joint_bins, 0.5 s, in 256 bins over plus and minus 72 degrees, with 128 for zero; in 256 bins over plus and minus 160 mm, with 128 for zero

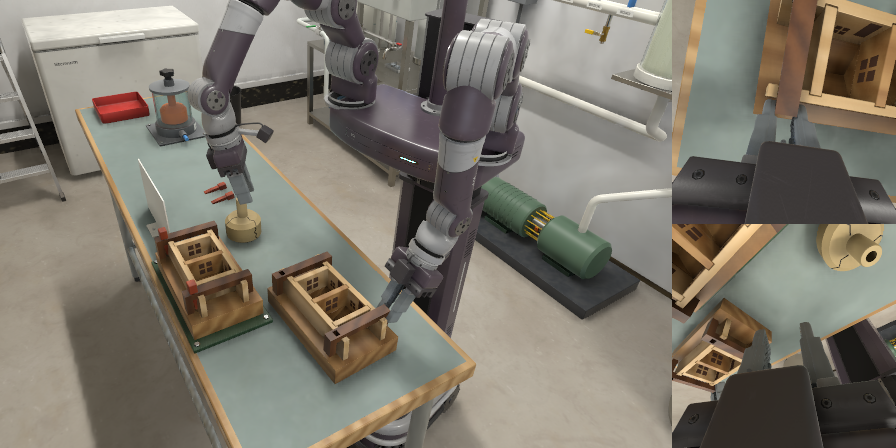R joints 0 31 21 93 13 47 33, 433 -151 201, -18 16 -97, -68 -73 1, 34. L joints 18 37 34 119 -29 -36 -1, 393 230 84, 44 -16 -88, -20 -98 8, 19. Torso joints 836. Base. Camera 982 615 782, -60 -55 -58, -69 72 3

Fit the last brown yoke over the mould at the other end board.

128 128 128 128 128 128 128 92 123 127 131 127 141 127 119 25 128 128 128 128
